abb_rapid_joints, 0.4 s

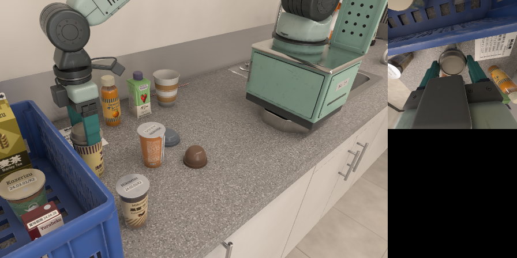R joints 13 66 5 58 -5 57 -8, 629 -151 129, 0 0 -100, 0 -100 0, 69. Camera 809 387 492, -57 -60 -56, -75 66 5
MoveAbsJ [13.0,65.6,4.5,57.6,-5.0,57.0,-8.3], vmax, fine, tool0;
g_MoveTo 68.6;

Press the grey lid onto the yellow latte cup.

MoveAbsJ [12.9,66.3,4.5,57.6,-5.0,56.2,-8.3], vmax, fine, tool0;
g_MoveTo 61.0;
